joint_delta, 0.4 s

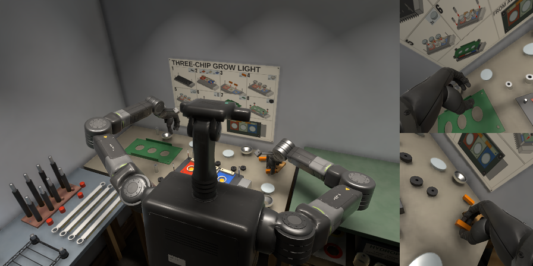R joints 88 32 -88 89 -123 56 -138, 610 -83 27, 0 0 -100, 92 39 0, 17, tips 15 31 124, 24 63 125, 6 64 125, -10 40 66, -21 39 60. L joints 126 61 -121 80 93 -50 18, 618 426 152, 0 0 -100, -100 2 0, 29, tips 15 -25 124, 24 -68 125, 6 -68 125, -10 -40 66, -21 -39 60. Torso joints 188. Base. Camera -407 -222 896, 76 37 -54, 39 -92 -7

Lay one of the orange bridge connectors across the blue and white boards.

R500499500499501500499483t500501500i500496500m500493500r500500500l500500500 L500500500500500500500501t500500500i500500500m500500500l499500500 B500500500
